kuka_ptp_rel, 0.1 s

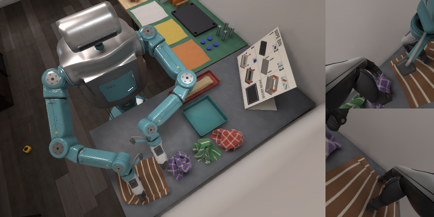R joints 70 27 -69 82 29 -70 62, 643 -159 791, 2 0 -100, 99 -12 2, 70, tips 15 8 127, 20 89 128, 4 97 126. L joints 91 11 -90 87 41 -80 80, 596 -5 874, 5 0 -100, -100 -1 -5, 61, tips 15 -9 125, 21 -85 126, 4 -85 125. Torso joints 235. Base. Camera 757 -40 1781, -40 19 -90, 51 86 -5

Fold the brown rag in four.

R: PTP_REL {A1 0.23, A2 1.70, A3 -0.74, A4 1.56, A5 0.38, A6 0.42, A7 0.63}
R: GRIP(86.2)
R: SET_thumb({thumb_x 0.0, thumb_y -8.4, thumb_z -1.6})
R: SET_index({index_x 0.6, index_y 4.0, index_z -1.1})
L: PTP_REL {A1 -0.22, A2 -0.87, A3 -0.12, A4 -2.07, A5 0.32, A6 1.26, A7 -1.34}
L: GRIP(64.0)
L: SET_index({index_x 0.0, index_y -1.0, index_z 0.0})
